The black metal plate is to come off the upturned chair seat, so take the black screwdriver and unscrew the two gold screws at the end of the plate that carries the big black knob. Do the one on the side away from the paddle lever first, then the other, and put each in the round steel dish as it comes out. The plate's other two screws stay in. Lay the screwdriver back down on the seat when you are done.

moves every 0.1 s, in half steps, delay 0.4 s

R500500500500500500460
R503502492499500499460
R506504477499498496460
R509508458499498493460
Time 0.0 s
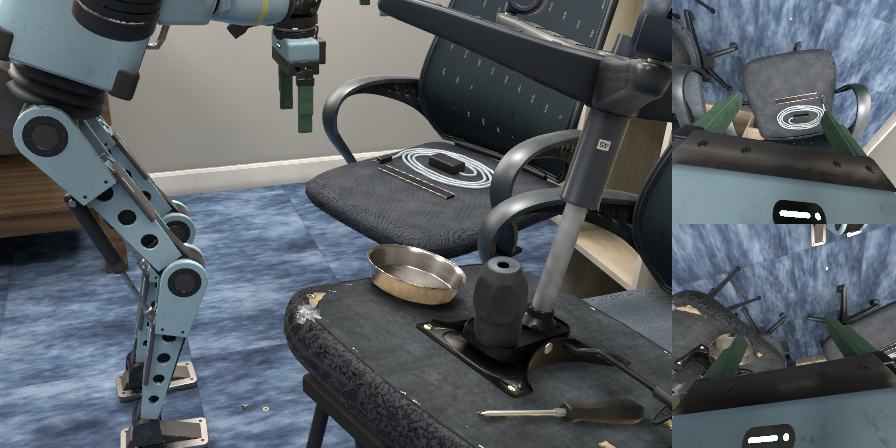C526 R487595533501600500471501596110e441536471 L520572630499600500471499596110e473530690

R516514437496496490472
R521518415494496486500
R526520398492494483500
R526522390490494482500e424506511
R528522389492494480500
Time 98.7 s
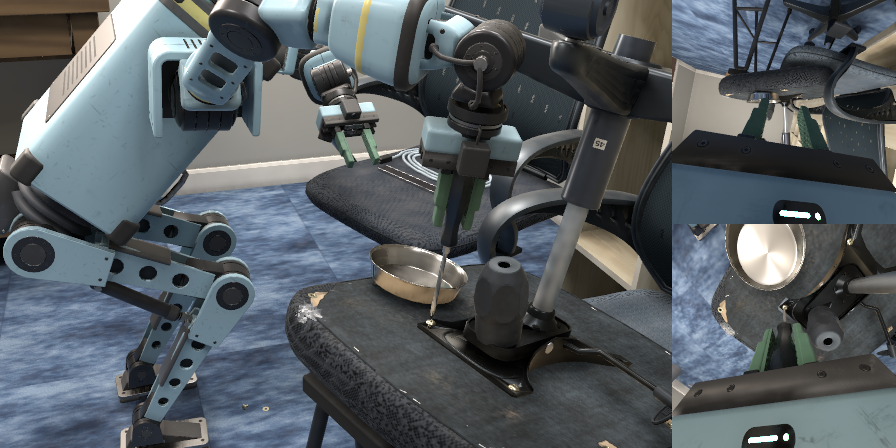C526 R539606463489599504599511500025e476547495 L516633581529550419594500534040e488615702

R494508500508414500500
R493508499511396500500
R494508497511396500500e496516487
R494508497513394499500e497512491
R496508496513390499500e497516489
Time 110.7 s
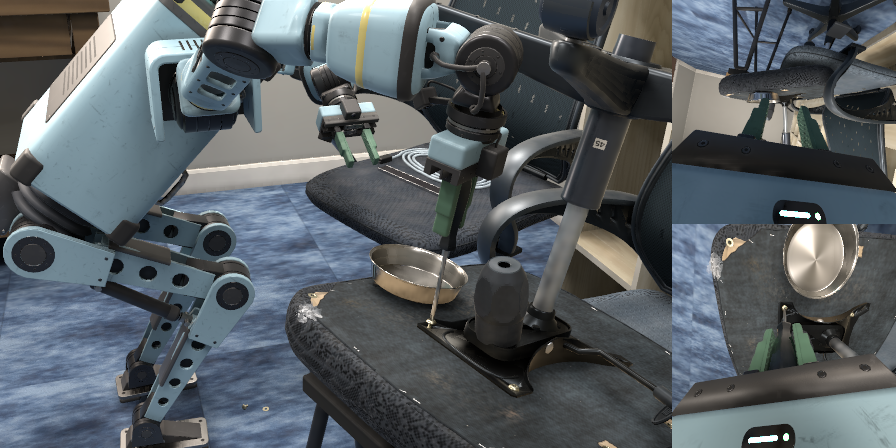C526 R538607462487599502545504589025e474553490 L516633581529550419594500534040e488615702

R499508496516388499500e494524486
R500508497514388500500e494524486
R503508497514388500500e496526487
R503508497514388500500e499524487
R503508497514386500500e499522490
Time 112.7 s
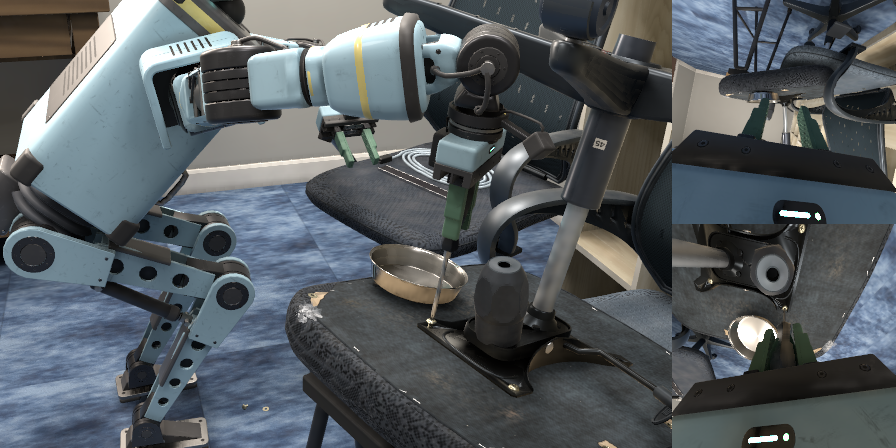C526 R540607461491600500451496413025e472567483 L516633581529550419594500534040e488615702

R496500499487610504500
R494498500486610503500
R494500500487610501500e499482507
R494498503487612501500
R494498503489610503500
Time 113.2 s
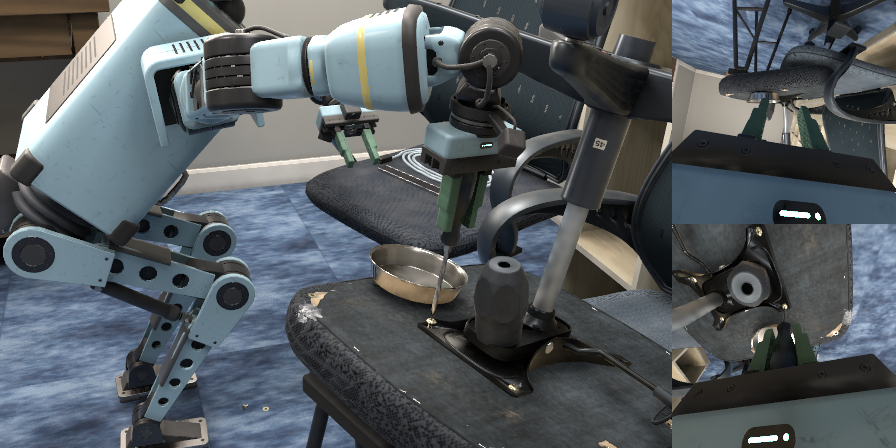C526 R539605461489599499405490471025e473563484 L516633581529550419594500534040e488615702

R496500504489610503500e503480511
R499500504489612503500
R499498504486610503500
R499498504486610503500e504480513
R500500506489610503500
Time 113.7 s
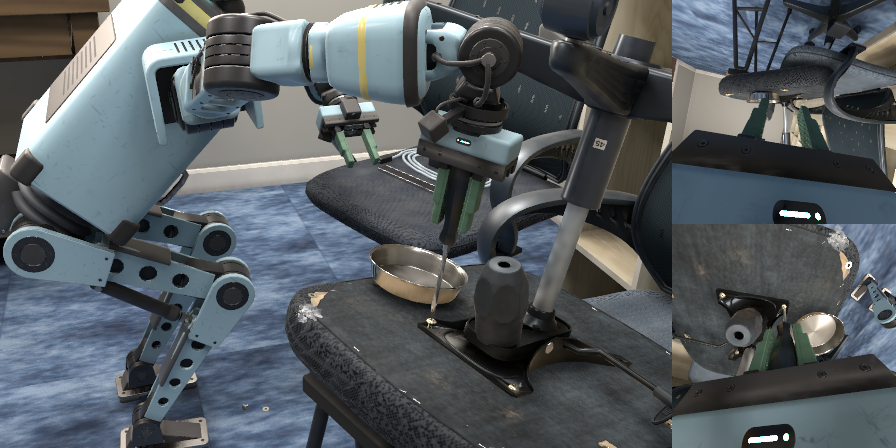C526 R538605461487599500427490568025e473558487 L516633581529550419594500534040e488615702

R500500506489610503500e507480516
R501500504487612501500
R504498504487612501500
R506500503487610501500e510480518
R504502501487610504500
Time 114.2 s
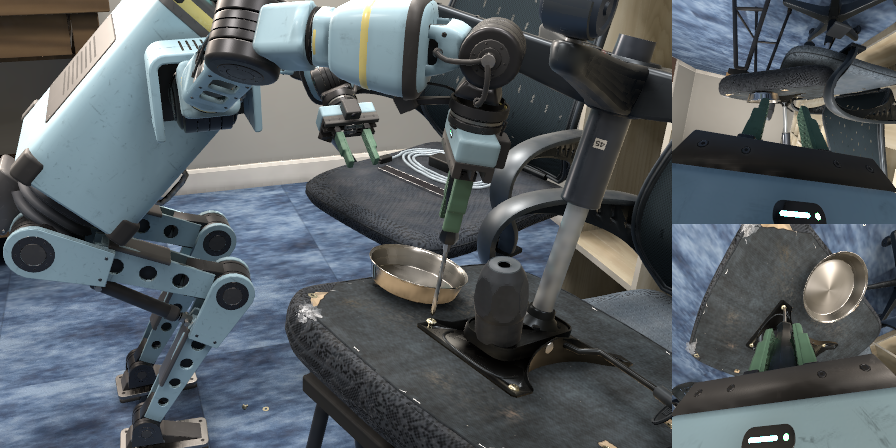C526 R538605462486599502512499599025e474554489 L516633581529550419594500534040e488615702

R504498501487612504500
R504498499487604501500e508478520
R503500500492564500500
R500500500497522500500
hold
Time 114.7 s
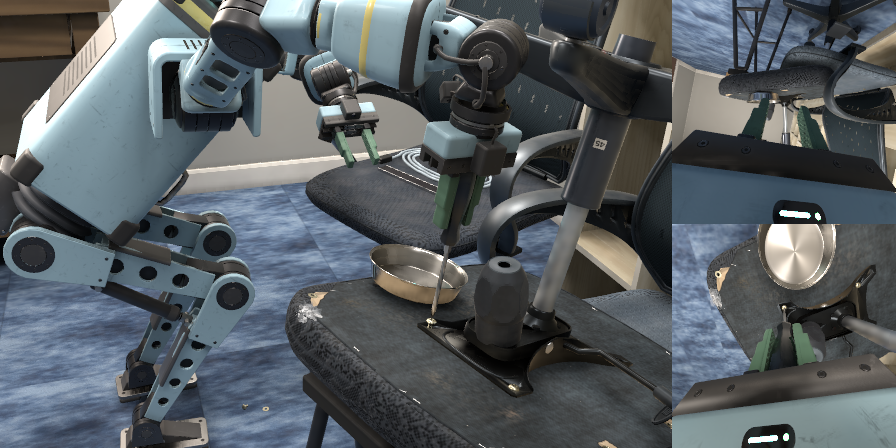C526 R539605463487599505595511529025e477548495 L516633581529550419594500534040e488615702

hold
R499502501
R499508501e494508491
R499514501e492512486
R497514500501492499500e492512486
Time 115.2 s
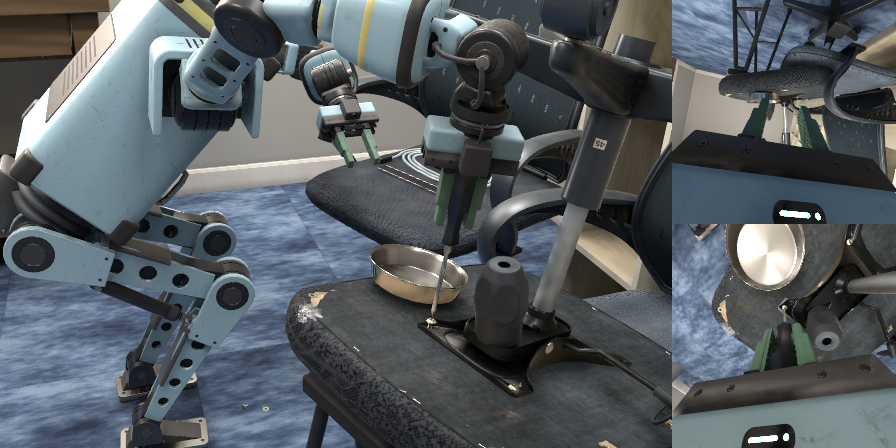C526 R539605463489599504599511500025e478546497 L516633581529550419594500534040e488615702

R496508501506454500500
R494508500511412500500
R494508500514392500500
R493508499516390499500e492524480
R496508499516394499500e496516487
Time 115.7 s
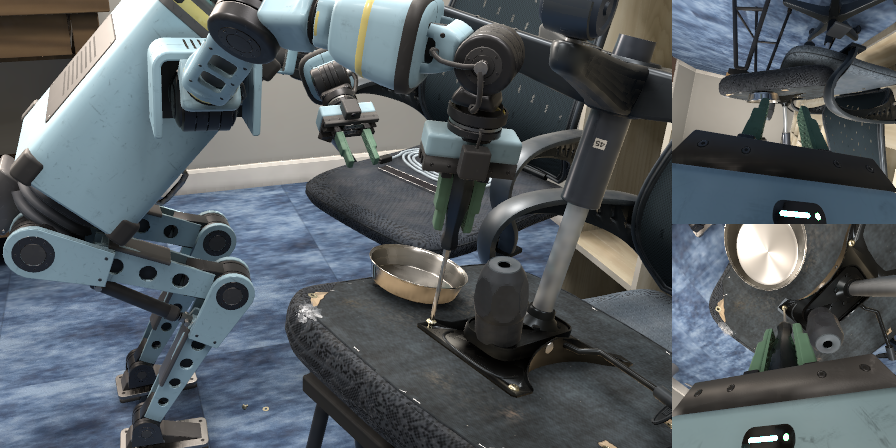C526 R539607463489599504598511515025e476549494 L516633581529550419594500534040e488615702

R496508499514396500500e497514489
R497508497514392500500e496518487
R497508497516388499500e493524484
R499508496516388499500e493526484
R499508496516388499500e496524484
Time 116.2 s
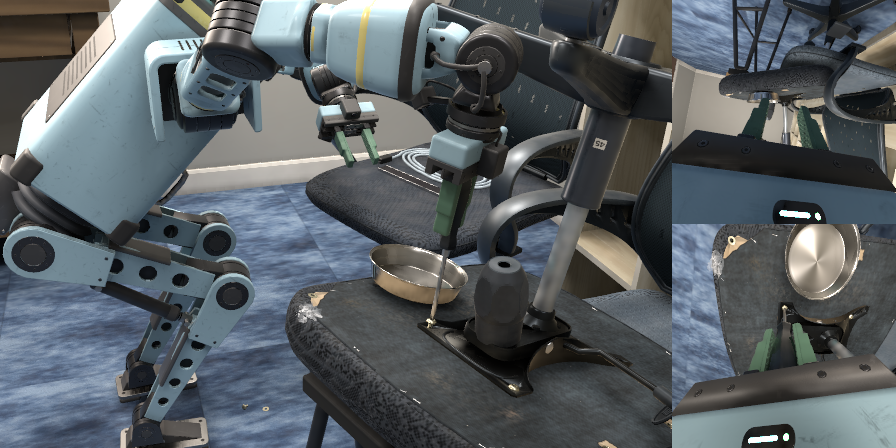C526 R538607463486599502542504591025e474553490 L516633581529550419594500534040e488615702

R500508497516388499500e496524484
R500508497516388499500e497524486
R501508499516386499500e499524487
R503508500514386500500e499524487
R503508500514386500500e502524487
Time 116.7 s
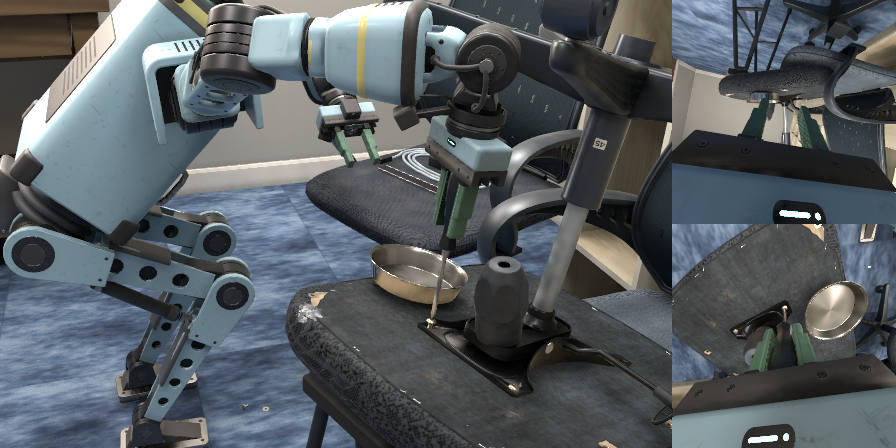C526 R538607461487599499444493582025e472558486 L516633581529550419594500534040e488615702

R504508499517388500500e503522492
R503508500516388502500e503522492
R504508501514388500500e503522492
R503508503514386500500e501520493
R503508503514390500500e503518494
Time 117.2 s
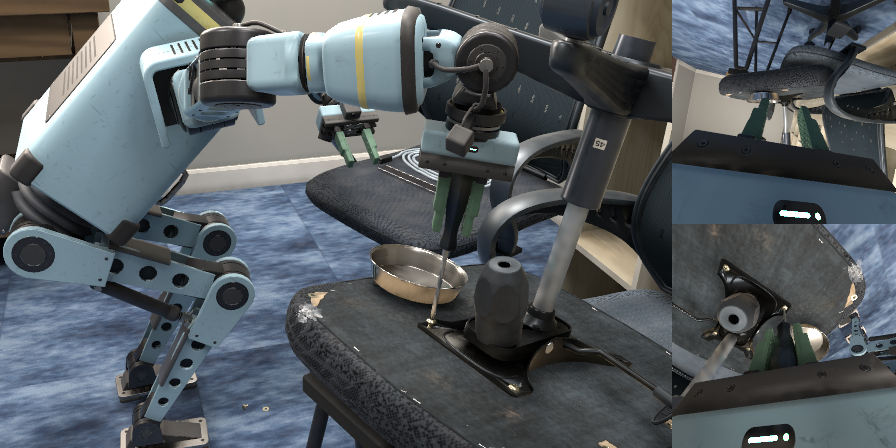C526 R539607460490599498401490491025e472564484 L516633581529550419594500534040e488615702

R501506501511426500500
R500506500506470500500
R499506501501492501500
hold
hold
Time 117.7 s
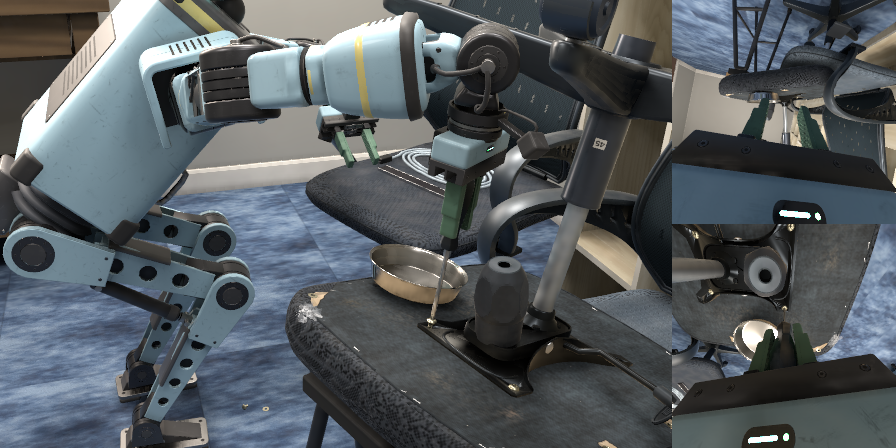C526 R540607461492600500448496415025e472568482 L516633581529550419594500534040e488615702

R500498500
R501488501501502501500
R501484501496536501500
R497490500490582501500
R496498499489606503500
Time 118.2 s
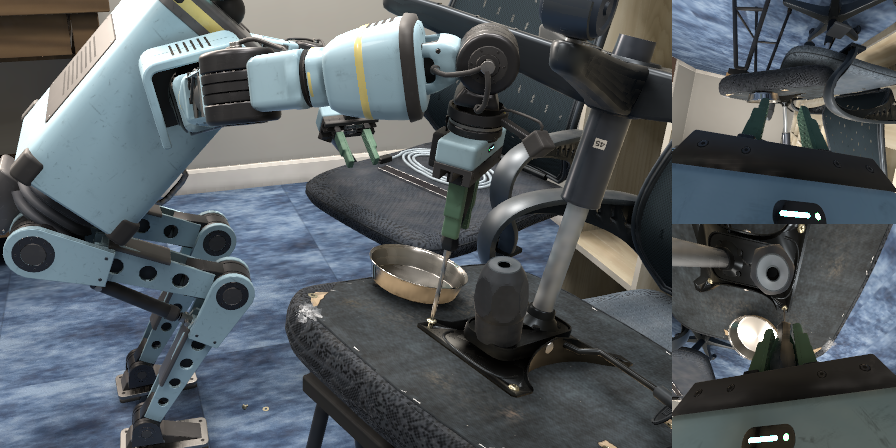C526 R540607461491600500451496413025e472568482 L516633581529550419594500534040e488615702

R496500499489610503500e500480508
R494500500489610503500
R494498500486610503500
R496498501486610503500
R496498504487610501500e500478511
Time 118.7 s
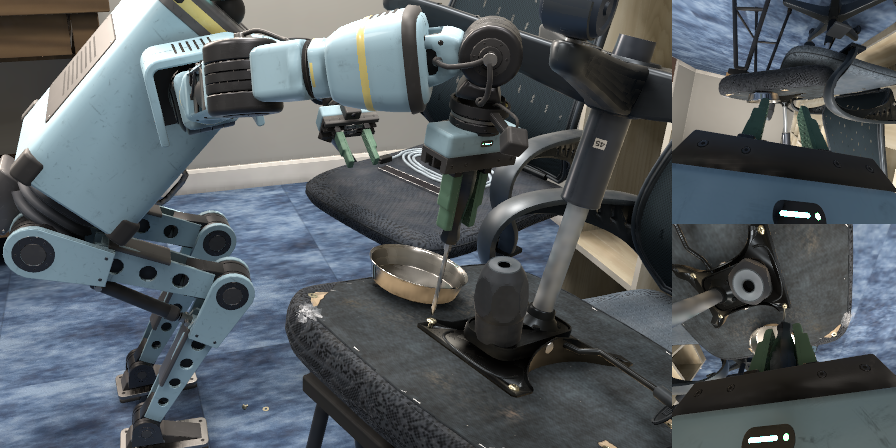C526 R540605461489599500406490467025e473564484 L516633581529550419594500534040e488615702

R496498504487610501500
R496498504489612503500
R499500504489612503500
R499500504487612504500e506478514
R500500506486610503500
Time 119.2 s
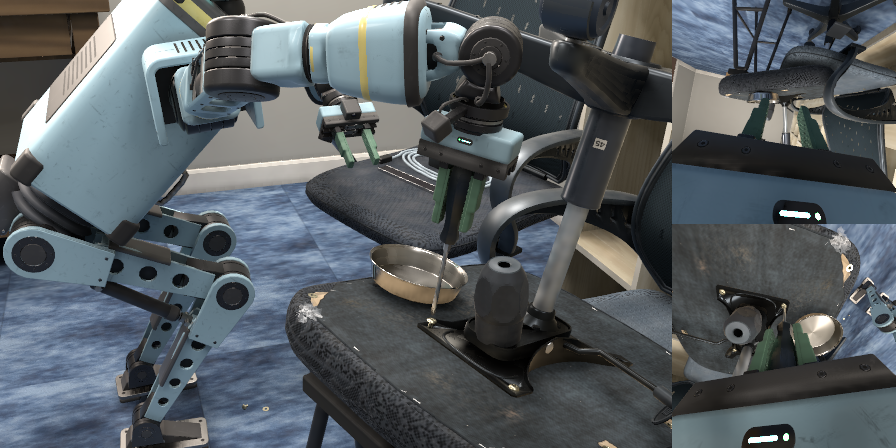C526 R538605462487599499424491565025e473559486 L516633581529550419594500534040e488615702

R501498504487610501500
R501500504487610501500e506480514
R503500503487612501500
R504500504487612501500
R504500501489612503500e511478520
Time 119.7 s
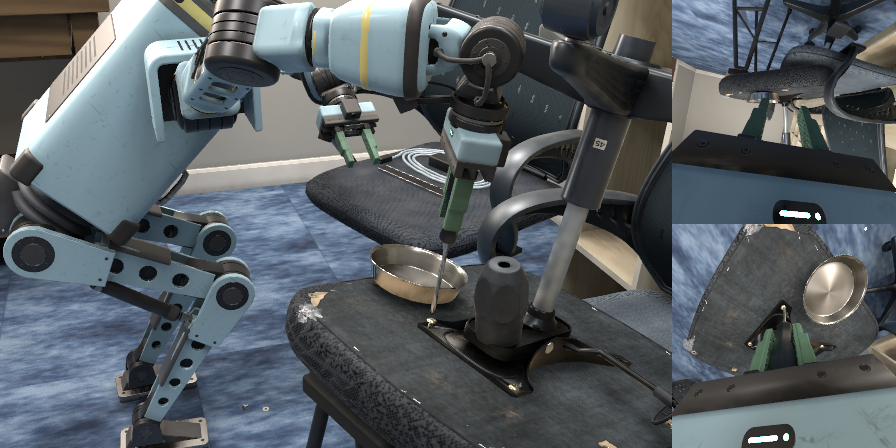C526 R538605463486599502518500598025e474554489 L516633581529550419594500534040e488615702

R504500501489610503500
R506498500487606501500
R503500500490574501500
R500500500496530501500
hold
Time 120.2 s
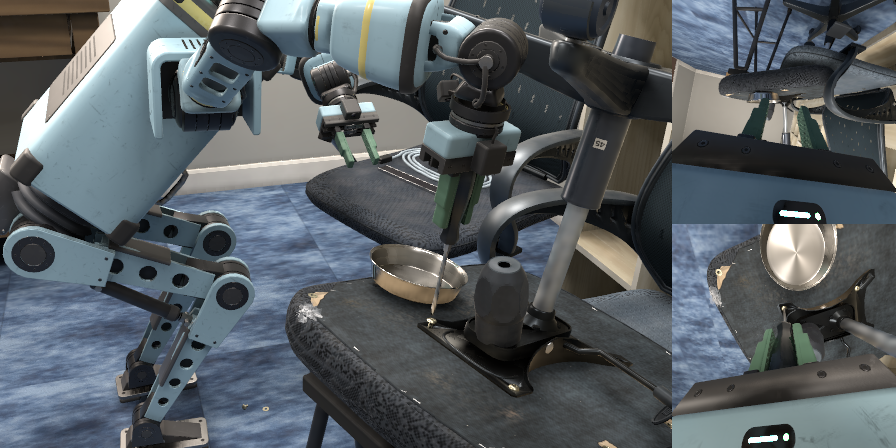C526 R539605463487599505590510542025e476550493 L516633581529550419594500534040e488615702

hold
R499504499500500500500
R497510497
R496514499e492512489
R497512500501492499500e490516484
R494508500506454500500e492518483
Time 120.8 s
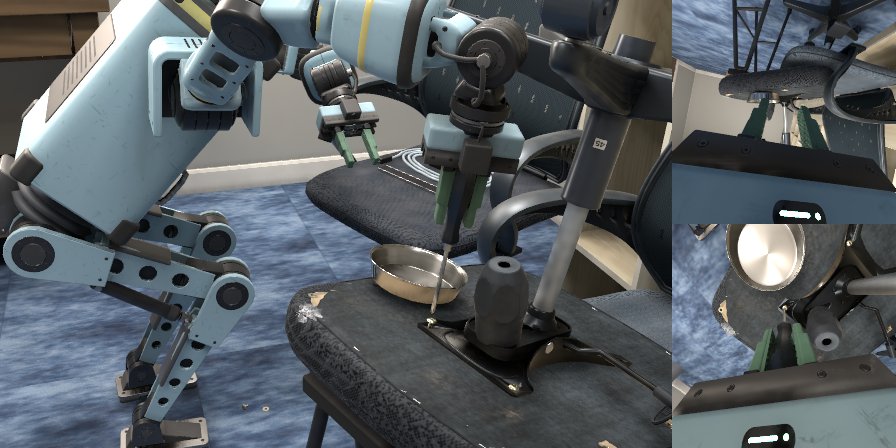C526 R539605463489599504599511500025e477547496 L516633581529550419594500534040e488615702

R494508500511414500500e493522482
R493508499514396500500e495524480
R493508499514394500500e496520484
R494508500514394500500e497516489
R496508499514392500500e497518489
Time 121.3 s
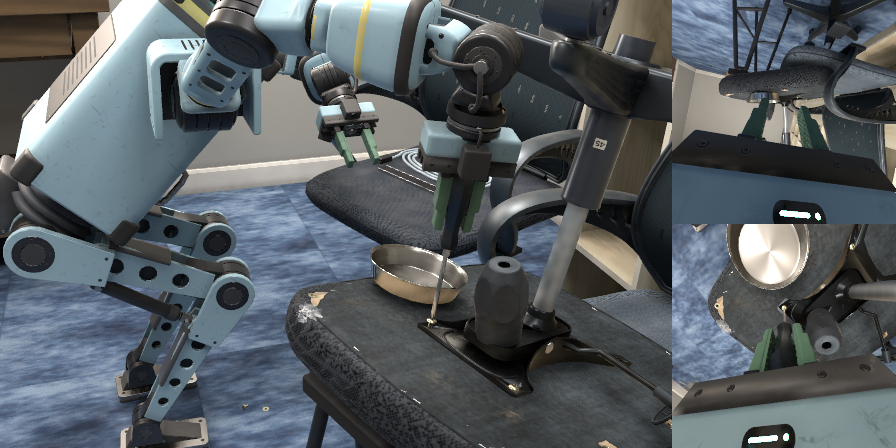C526 R539607463489599504598510514025e475549493 L516633581529550419594500534040e488615702

R496508499514386500500e496524484
R496508496514386500500e494526483
R496508496514388500500e496526484
R499506496514388500500e497524486
R500506497514386500500
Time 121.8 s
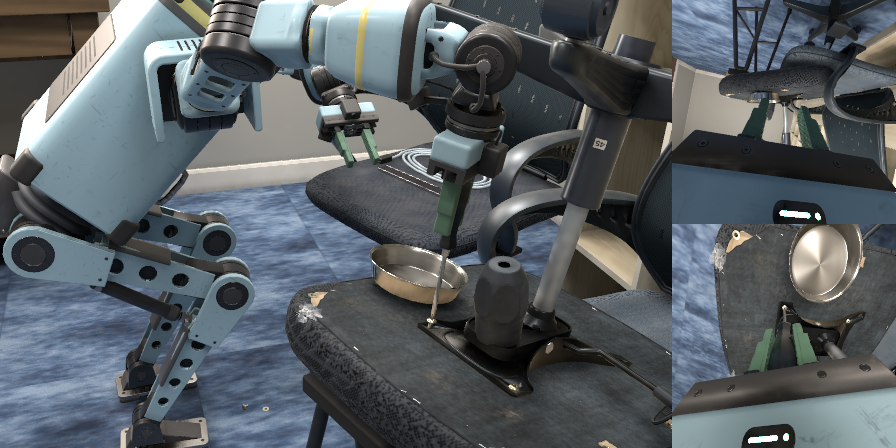C526 R538607462487599502533503594025e473555489 L516633581529550419594500534040e488615702

R500506497514388500500
R501506496514388500500e502520490
R503506497514386500500
R501506499514388500500
R503506500514388500500e501518493
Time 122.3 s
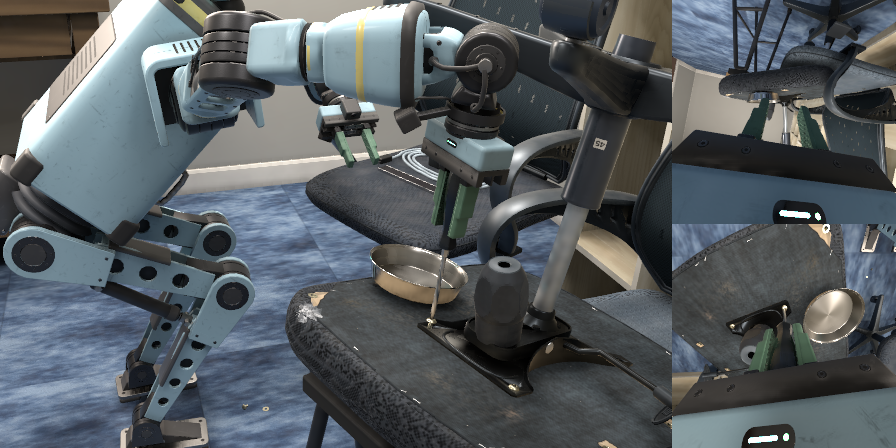C526 R538607461488599499435493575025e471561485 L516633581529550419594500534040e488615702

R503506500514388500500
R504506501513388502500
R504506501513388502500
R503506503514390500500e504514496
R501506501510426502500
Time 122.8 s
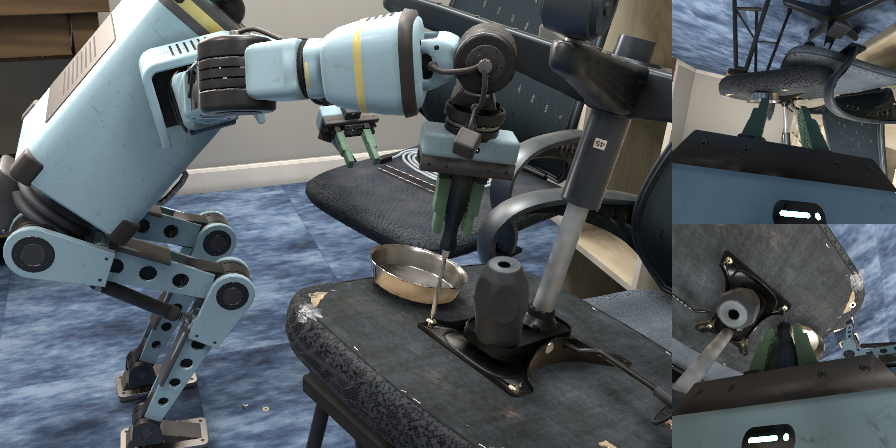C526 R539607461491600498402490480025e471566483 L516633581529550419594500534040e488615702

R499506501504470501500
hold
hold
R500498500
R501490501
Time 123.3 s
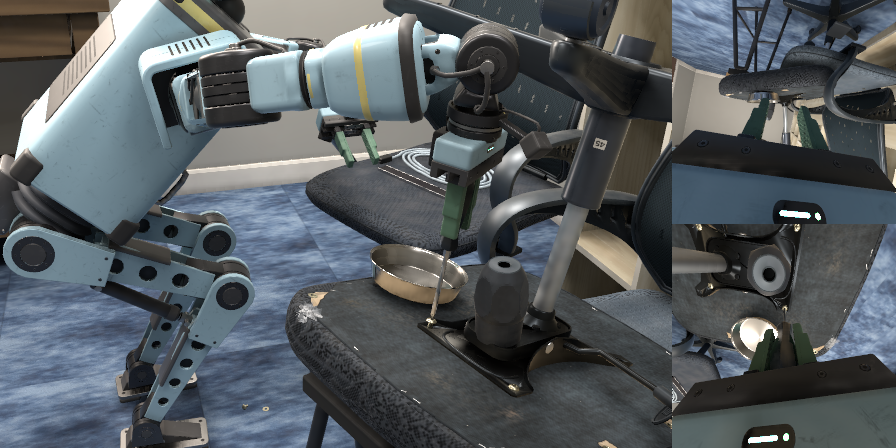C526 R540607461492600500450496413025e472568482 L516633581529550419594500534040e488615702

R499482501501500499500
R492476497500500494500
R476472490502500490500e465484495
R461470486502502487500e441476494
R445470484499510484500e417468495
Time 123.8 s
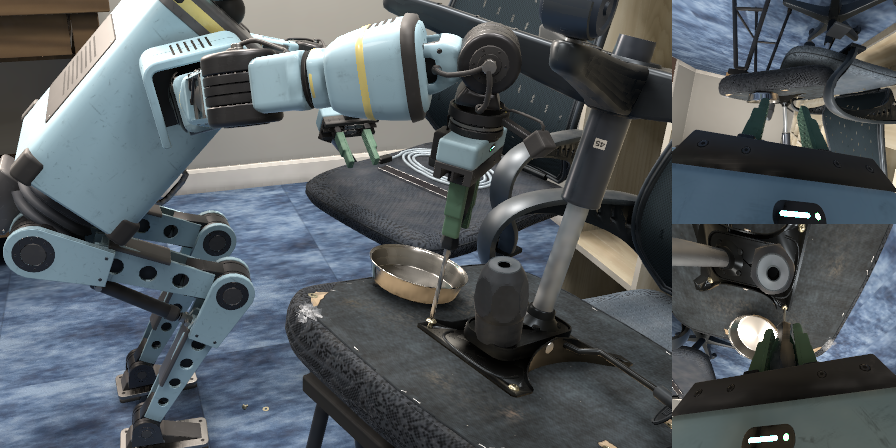C526 R540606461491600501451496413025e473568482 L516633581529550419594500534040e488615702

R437476484496518482500e401472496
R434480490492528477500e385480500
R434482498489538472500e376492505
R435482505488548467500e373500513
R439484512489554463500e375510519
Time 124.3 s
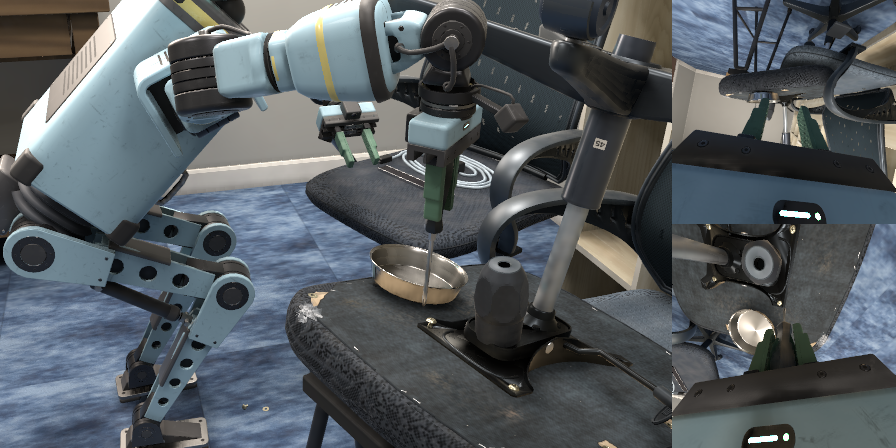C526 R530599458503600500447502415025e454562481 L516633581529550419594500534040e488615702

R440486516492556460500e382540515
R440486516495554458500e395574508
R442486518498552455500e411598506
R446484522502550453500e431610506
R459486535515550455500e463610500
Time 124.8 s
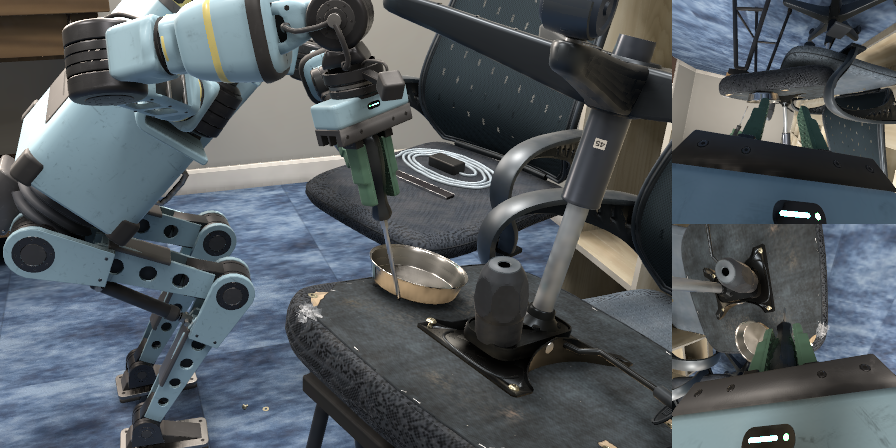C526 R513594459530594482419515443025e420564484 L516633581529550419594500534040e488615702

R477492551530548459500e499602490
R501498575547548468500e527562482
R520504598564546477500e537516481
R534506612575546485500e545486478
R541508619579544492500
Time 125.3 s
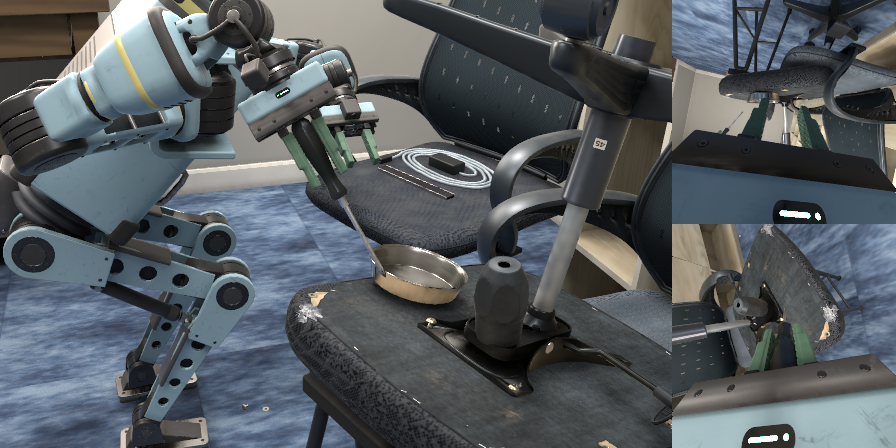C526 R500591465552578465415549482025e405587485 L516633581529550419594500534040e488615702

R548510623581544499500
R547508625582546506500
R546508626582548512500
R547508628582550518500
R547508628580550525500
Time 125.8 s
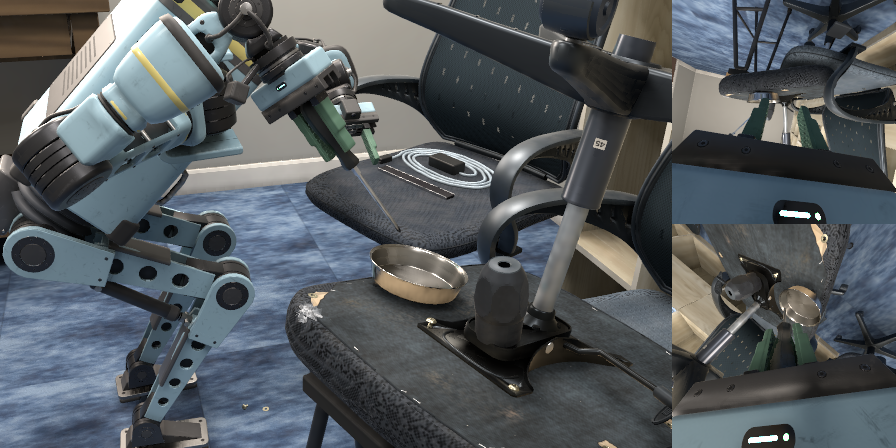C526 R507592494557581490436552557025e417591479 L516633581529550419594500534040e488615702

R543510626579548532500
R536514616570544540500
R523522601556540549500
R512532586543538556500
R501542569531532560500
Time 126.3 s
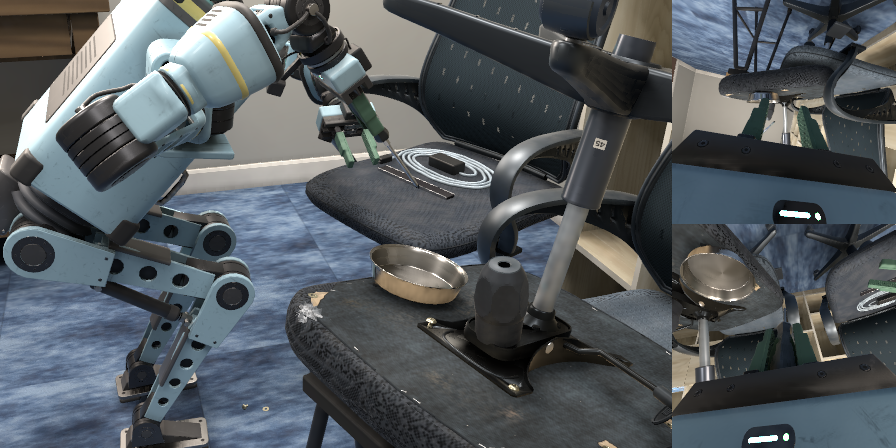C526 R518594524550583523468493594025e432584476 L516633581529550419594500534040e488615702

R491548559522528562500
R488550554514528565500
R490552547507530564500
R497554534501532561500
R504556524498538558500
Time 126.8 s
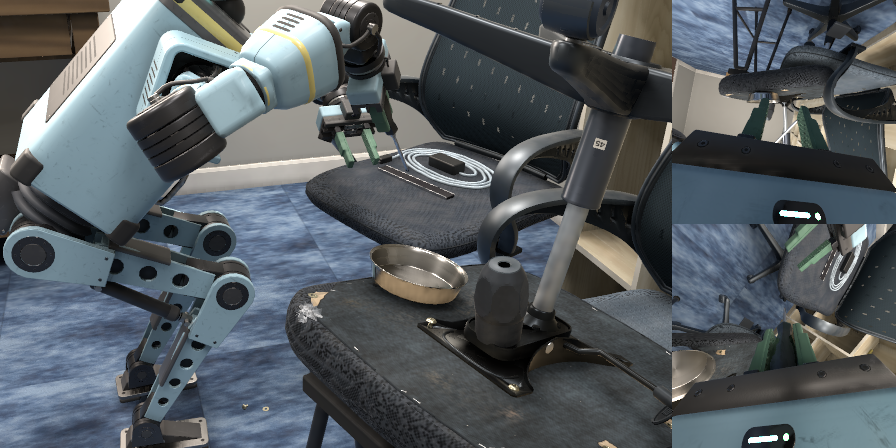C526 R523602550526584548519447582025e455581475 L516633581529550419594500534040e488615702

R508554517492544552500
R507544513490546544500
R506532511490546535500
R501520513491538525500
R498508516493528515500
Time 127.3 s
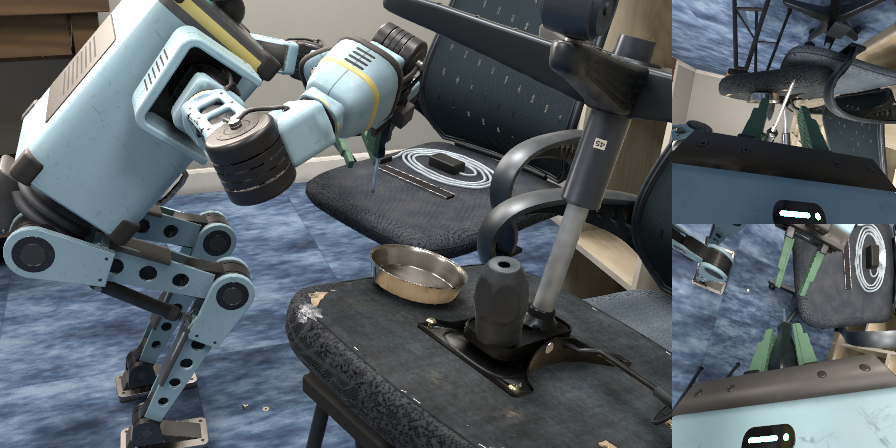C526 R522618562489585551573472562025e479594480 L516633581529550419594500534040e488615702

R496502513497516508500
hold
hold
hold
L503504494
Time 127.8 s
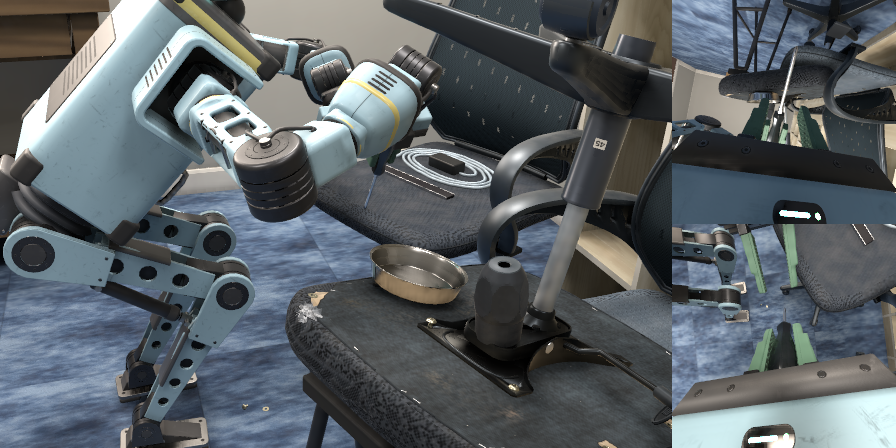C526 R523625565484586549594498534025e483598482 L516633581529550419594500534040e488615702

L506510486
L509516472
L513522465
L514524461
L514524463
